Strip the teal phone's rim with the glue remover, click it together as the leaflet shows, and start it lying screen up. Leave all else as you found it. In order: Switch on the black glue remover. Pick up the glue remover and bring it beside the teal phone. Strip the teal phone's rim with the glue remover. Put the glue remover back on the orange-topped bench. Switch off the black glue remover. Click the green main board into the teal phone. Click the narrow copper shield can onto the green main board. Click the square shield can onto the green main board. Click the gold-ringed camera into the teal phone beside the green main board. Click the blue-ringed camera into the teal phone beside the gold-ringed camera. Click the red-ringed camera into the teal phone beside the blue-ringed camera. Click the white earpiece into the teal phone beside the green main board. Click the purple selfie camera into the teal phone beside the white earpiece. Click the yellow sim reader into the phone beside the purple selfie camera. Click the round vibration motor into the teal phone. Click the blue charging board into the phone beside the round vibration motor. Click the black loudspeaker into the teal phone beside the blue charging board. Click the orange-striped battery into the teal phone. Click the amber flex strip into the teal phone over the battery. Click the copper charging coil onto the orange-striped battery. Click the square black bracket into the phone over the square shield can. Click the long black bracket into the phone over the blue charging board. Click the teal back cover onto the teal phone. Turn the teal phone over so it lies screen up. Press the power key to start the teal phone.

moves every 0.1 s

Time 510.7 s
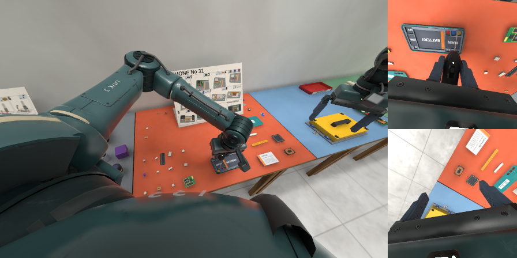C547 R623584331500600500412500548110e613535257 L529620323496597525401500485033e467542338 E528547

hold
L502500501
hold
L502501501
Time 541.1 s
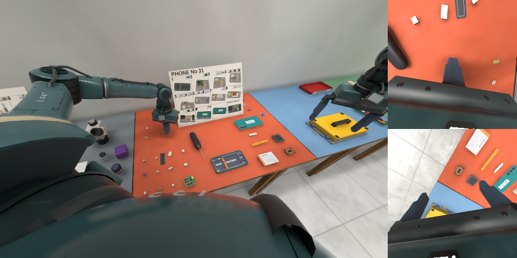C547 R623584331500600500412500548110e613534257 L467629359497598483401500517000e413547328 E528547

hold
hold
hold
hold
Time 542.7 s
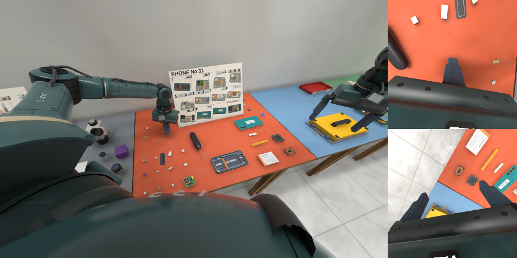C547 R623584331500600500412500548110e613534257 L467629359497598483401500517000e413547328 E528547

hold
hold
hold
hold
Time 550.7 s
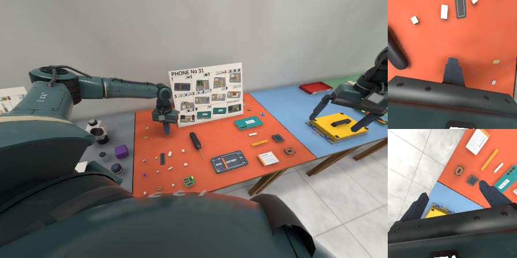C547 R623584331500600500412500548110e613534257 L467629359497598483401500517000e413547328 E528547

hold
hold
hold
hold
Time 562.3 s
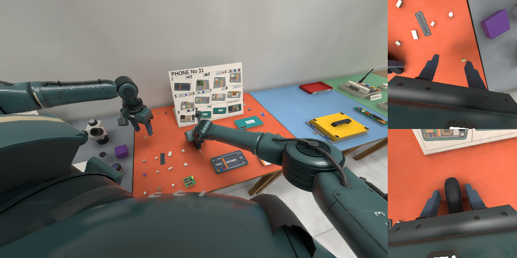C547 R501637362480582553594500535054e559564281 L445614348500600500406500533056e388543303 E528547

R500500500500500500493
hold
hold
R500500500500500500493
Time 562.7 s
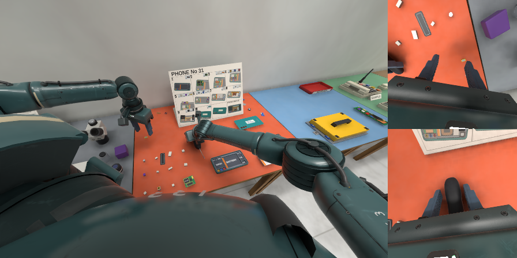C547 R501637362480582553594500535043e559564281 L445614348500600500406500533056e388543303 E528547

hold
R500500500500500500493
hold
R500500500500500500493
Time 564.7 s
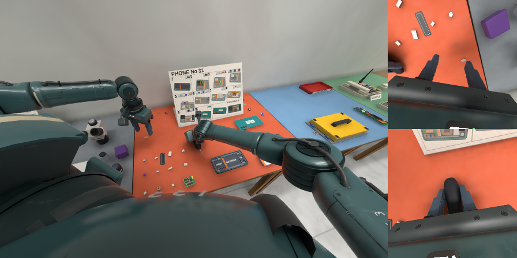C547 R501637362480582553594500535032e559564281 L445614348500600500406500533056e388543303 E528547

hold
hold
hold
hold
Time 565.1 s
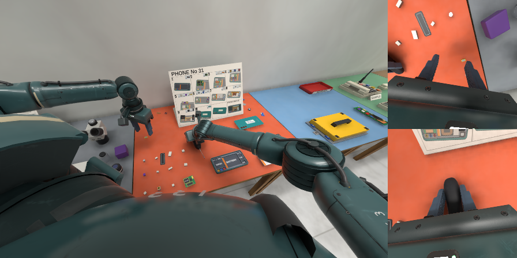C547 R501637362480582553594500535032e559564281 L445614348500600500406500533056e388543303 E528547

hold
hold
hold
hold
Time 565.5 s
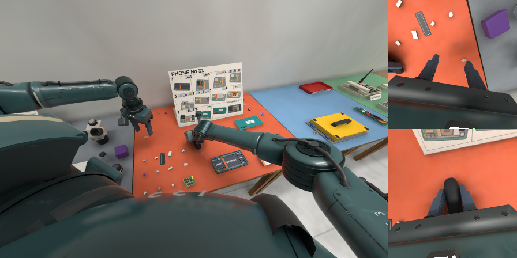C547 R501637362480582553594500535032e559564281 L445614348500600500406500533056e388543303 E528547

hold
hold
hold
hold
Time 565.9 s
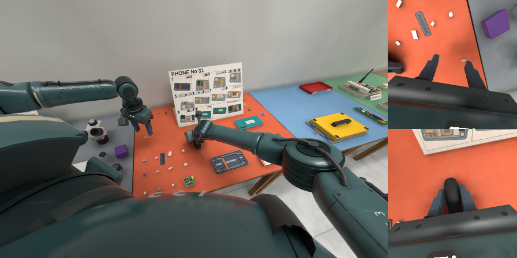C547 R501637362480582553594500535032e559564281 L445614348500600500406500533056e388543303 E528547

hold
R500497500
R500493500
R500489500
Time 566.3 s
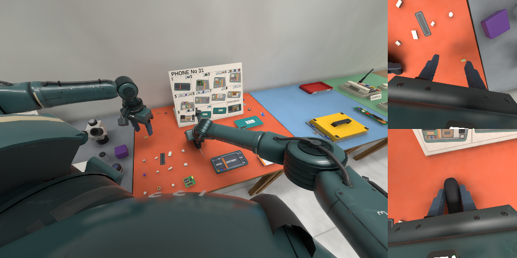C547 R501636362480582553594500535032e560563282 L445614348500600500406500533056e388543303 E528547

R500487500
R500484500501500504500
R499483499501499508500
R500488499500499507500
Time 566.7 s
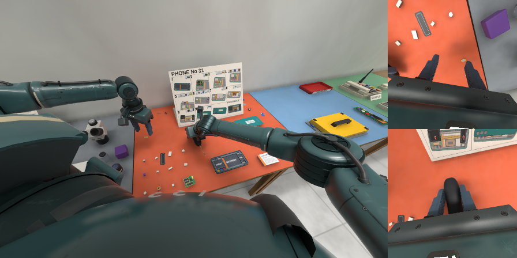C547 R501629361474580554593506536032e564560282 L445614348500600500406500533056e388543303 E528547

hold
hold
hold
R500500500
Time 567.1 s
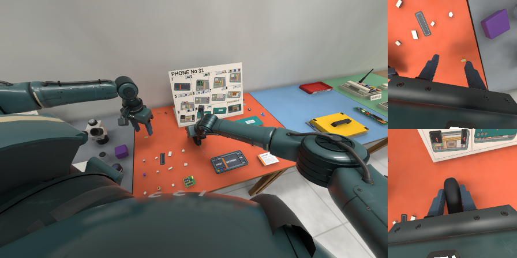C547 R501629361473580553593508536032e566560282 L445614348500600500406500533056e388543303 E528547

L501501500
hold
hold
hold
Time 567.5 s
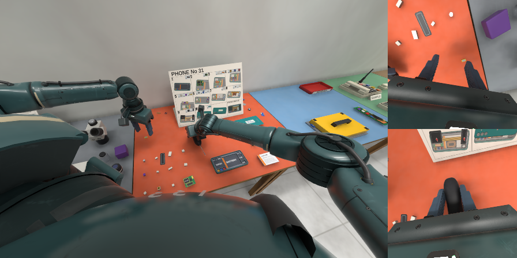C547 R501629361473580553593508536032e565560282 L446614348500600500406500533056e388543303 E528547

hold
L500500500500500499500
hold
hold
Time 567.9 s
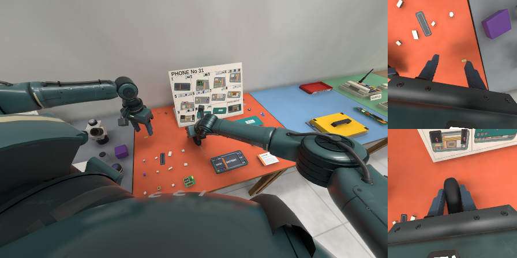C547 R501629361473580553593508536032e565560282 L446614348501600500406501533056e388543303 E528547

hold
L500500499499499500500
L499500499
L499500500500500500500
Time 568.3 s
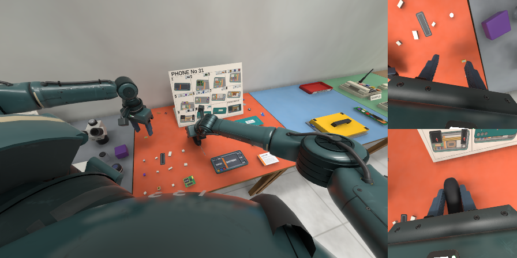C547 R501629361473580553593508536032e565560282 L445614347501600499405501532056e388543303 E528547

hold
hold
hold
hold
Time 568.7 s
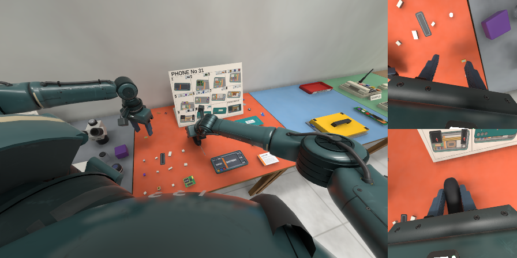C547 R501629361473580553593508536032e565560282 L445614348501600500405501532056e388543303 E528547

hold
hold
L499500500500499500500
hold
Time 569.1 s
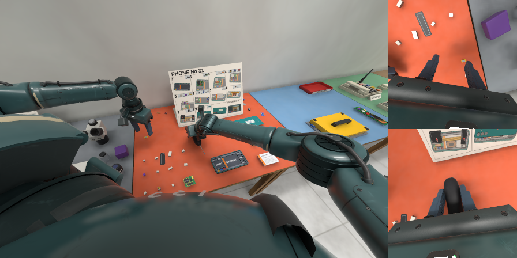C547 R501629361473580553593508536032e565560282 L445614348501600500405501532056e388543303 E528547

hold
hold
R500495499500500504500 L503500499500501498500e499499499
R500486497501499511500 L507500499500501494500e497499496
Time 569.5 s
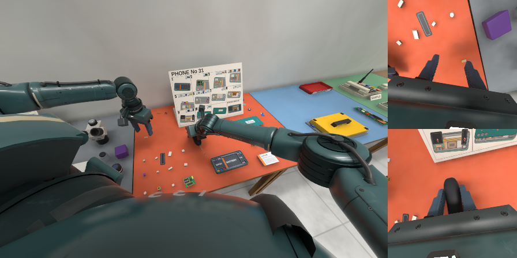C547 R501628361470579554593511536032e566560282 L446614347503600500405503532056e387543302 E528547

R502478495501499517500 L512499498500502489500e495498492
R505475493501498519500 L516499497501502485500
R507475492501498520500 L520498496501502482500
R508477490501498520500 L523497496501503482500
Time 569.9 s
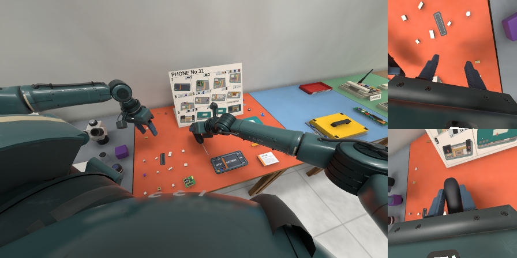C547 R503618358449567554585535539032e580561278 L453614346525597500409523535056e385543299 E528547

R509477489501498520500 L526496496501503482500
R508478489501498520500 L530496495500503481500
R508480490501498519500 L532496494500503481500
R508482490501498519500 L532496494501503482500
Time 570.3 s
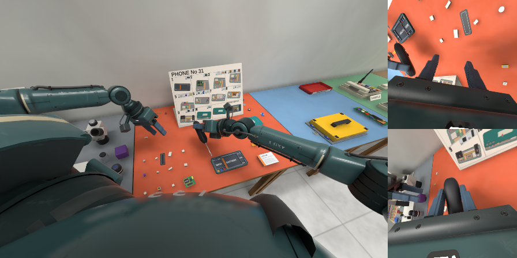C547 R506609354431549553572556542032e592566270 L465612344549587499420545540056e385543297 E528547

R507482491501498520500 L532495494501503482500
R506484492501498519500 L532495494501503481500
R505485494502498519500 L532495494500503481500
R504487495502498519500 L531495494500502482500
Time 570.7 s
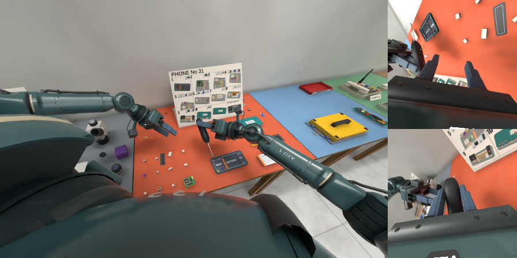C547 R509603351419526552552573544032e594582260 L479610342570571497437564543056e386544299 E528547

R504489496501498519500 L530494494501502482500
R503490496501498519500 L530494493501503482500e506505511
R502491497502499520500 L529494494501503481500e508508512
R500493499502499520500 L527494494501503481500e508515509
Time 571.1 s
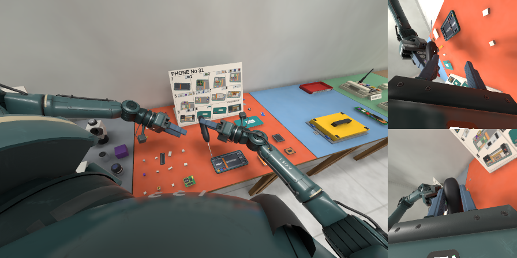C547 R510598349413501550529583547032e588595252 L491607339586550495458578546056e388545304 E528547

R500494500501498520500e472521492 L524493495501503481500e505524505
R500495500501498519500e469512494 L521493495501503481500e502547490
R500495499501498518500 L522496495501503478500e505593466
R499499499500499514500 L523501495500502472500e523657431
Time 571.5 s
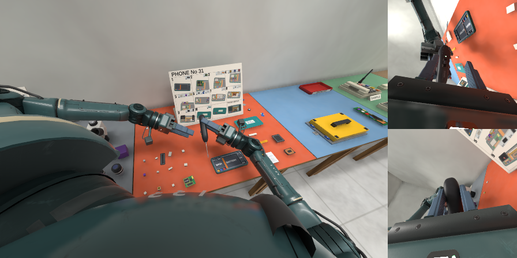C547 R511597349415478547504587549032e576603250 L500604336591540487472581551056e391550307 E528547

R500498501501499510500 L516499501499499468500e556702394
R500498500501500505500 L498500510497492468500e585712369
R500500500500500501504 L474508524495483473500
L451523539
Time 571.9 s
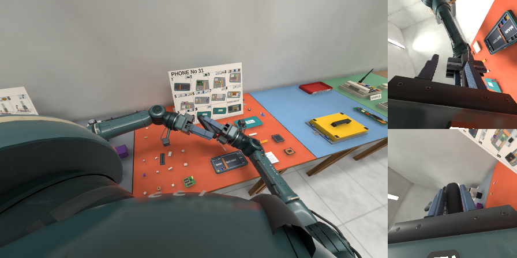C547 R512594349415472546497588548033e573603250 L518595326592517466506582557057e403581306 E528547

hold
hold
L456530528493481500500
R496503505 L494505505499499501500 B500500500
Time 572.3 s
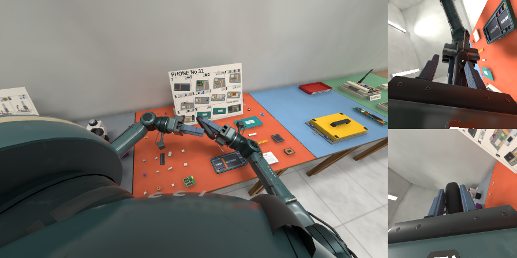C547 R510597350416472547498587549032e572604250 L510598334597508479504584553056e412604285 E528547

L495505502
hold
hold
hold
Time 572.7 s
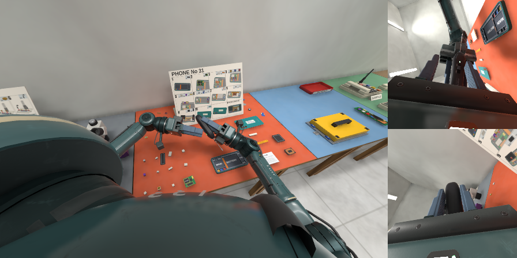C547 R510596349416472547498587549032e572604250 L510599333597510479502585552056e411603284 E528547

hold
R500499500
R500498500e500496501 L500498500e503499498
R500497500e500495501 L500497500e503498498
R500497500e500495501 L500496500e501497499
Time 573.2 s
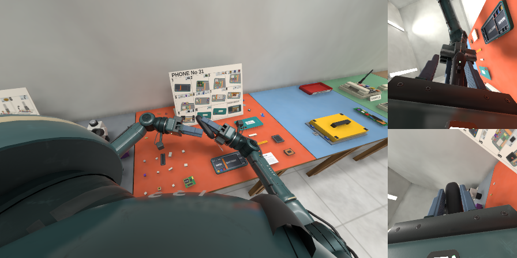C547 R510596350416472547498587549032e572604250 L510599333597510479502585553056e412604284 E528547

R500497500e500497500 L500497500e500497500
R500496500e500497500 L500497500e500497500
Re500497500 L500498500e500497500
R500499500 L500499500
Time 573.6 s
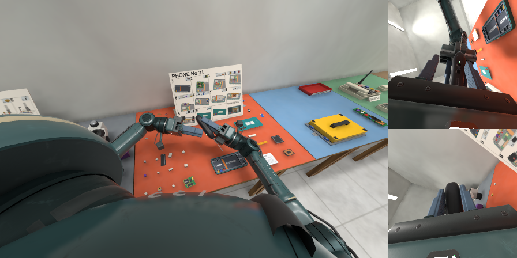C546 R511589355416472546498587549032e574597256 L511592339597510480502585553056e414597289 E528547

hold
hold
Le495496503
Le486487509
Le480479514
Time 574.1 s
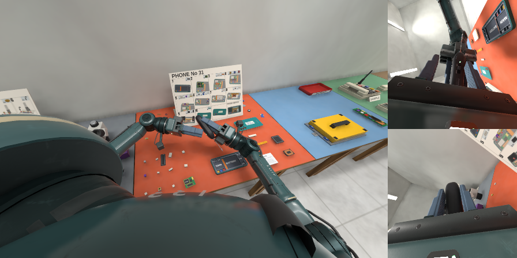C546 R511589355416472546498587549032e574597256 L511592339597510480502585552056e411594290 E528547

Le479475517
Le481474517
Le484475516
Le489479513
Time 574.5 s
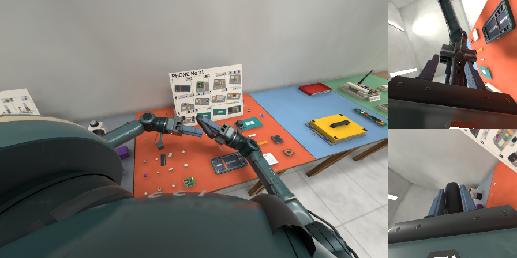C546 R511589355416472546498587549032e574597256 L511592339597510480502585552056e403584297 E528547

hold
L499500500
hold
hold
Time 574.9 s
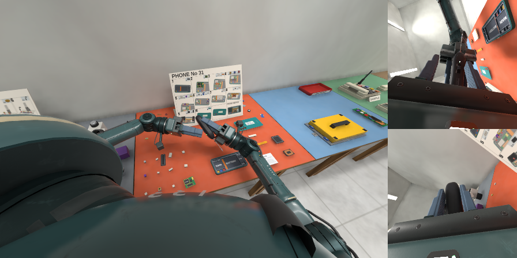C546 R511589355416472546498587549032e574597256 L511592339598510480502585552056e402581299 E528547

hold
Le497494505
Le494485511
L500500500e492478515
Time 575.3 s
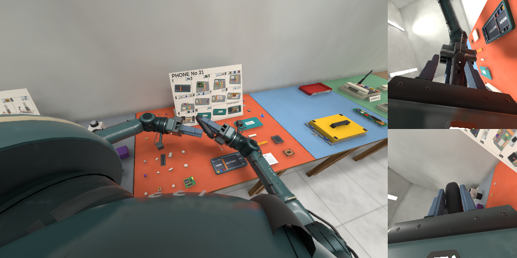C546 R511589355416472546498587549032e574597256 L511592339598510480502585552056e401578301 E528547

Le493476516
Le495477515
L500500500e497479513
Le498480513
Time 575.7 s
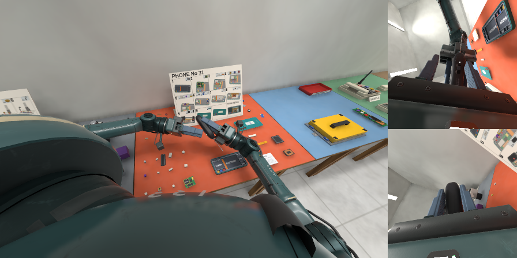C546 R511589355416472546498587549032e574597256 L511592339598509480502585552056e398569307 E528547

Le499484511
hold
hold
hold
hold
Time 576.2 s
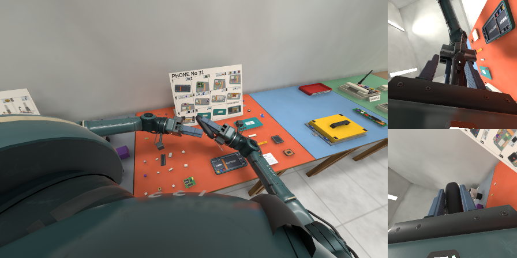C546 R511589355416472546498587549032e574597256 L511592339598509480502585552056e398565310 E528547

Re505497502
hold
R503499501500501501500e508496502 L501500501
R509496505499503504500 L505498504499499501500
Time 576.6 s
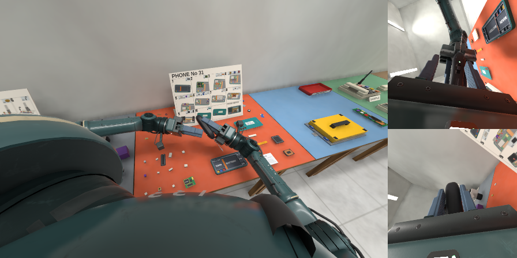C546 R512589355417471547498587549032e576596257 L511592339598510480502585552056e398565310 E528547

R516493509498506507500 L509496508497498502500
R522491512496510510500 L514494511496496503500e507506505
R524490513496513512500 L516493513496495504500e509509505
R525490514495514512500 L517492514496495504500e511509506
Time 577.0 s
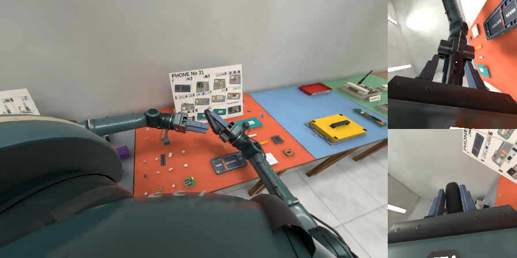C546 R521585360429463560492589545032e575598254 L517589344598513485495588547056e401567312 E528547

R524490513495513512500 L517492515496495504500e512507508
R523490512495513512500 L516493515495495503500e512506509
R523491512494514512500 L516493515495495503500
R523493513494514511500 L517492514496496504500
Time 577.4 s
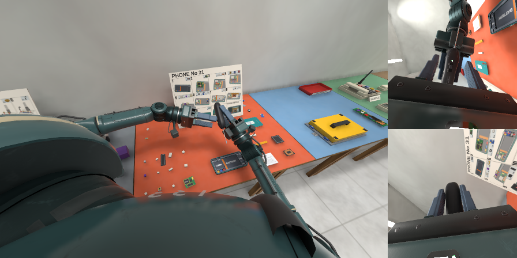C546 R531581366449458575485590540032e571601250 L524586350598517491488591541056e406569315 E528547

R523495514494514511500 L517492514496496504500
R522497514493514511500 L517493514495495504500
R520497514493514510500 L516494513495495503500
R517498511494511508500 L513494511497496503500
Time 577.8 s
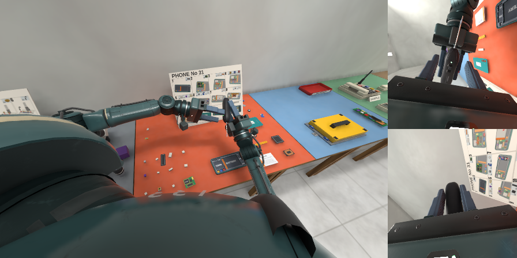C546 R540580372471460587479591535032e563604248 L531584356598522496481592534056e411567322 E528547

R513499508495508506500 L510495509498497502500
R507500504
hold
R500500500500501500500
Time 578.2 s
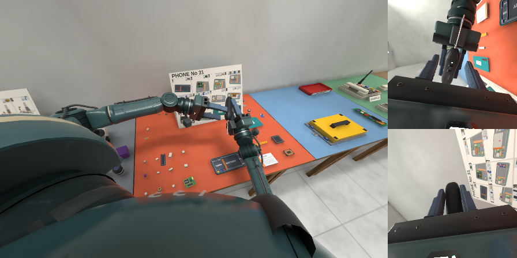C546 R542580373477462590477592533032e560604248 L532583357597523498479592532056e413566324 E528547

hold
L500500500
L502501500
L509502499
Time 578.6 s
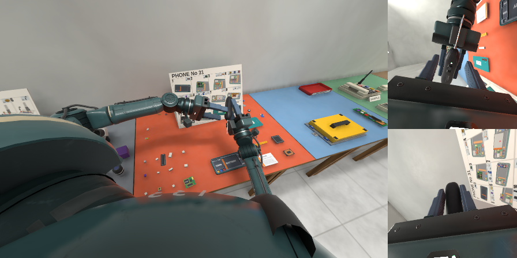C546 R542580373478462590477592533032e559604248 L533583357597523498479592532056e413566324 E528547

L514503499
L516503499
L512503499
L507501499
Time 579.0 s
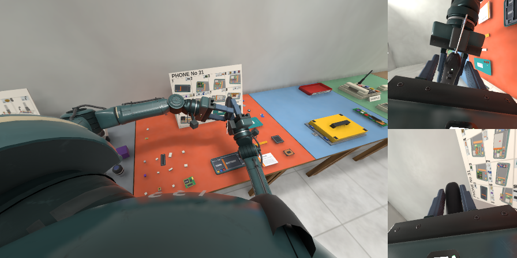C546 R542580373478462590477592533032e559604248 L539584357597523497479592532056e417568326 E528547

hold
hold
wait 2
L500500500500500501492
hold
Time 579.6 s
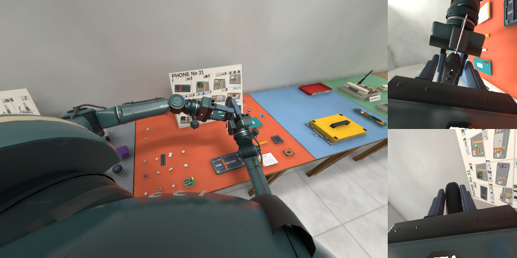C546 R542580373478462590477592533032e559604248 L539584357597524498478592532052e418567326 E528547

hold
L500500500500500500492
hold
L500500500500500499492
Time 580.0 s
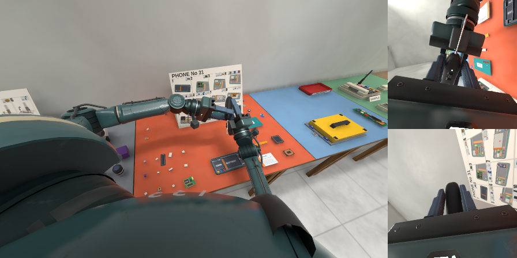C546 R542580373478462590477592533032e559604248 L539584357597524498478592532036e418567327 E528547

hold
L500499499500500500492
hold
L500499499500500500492
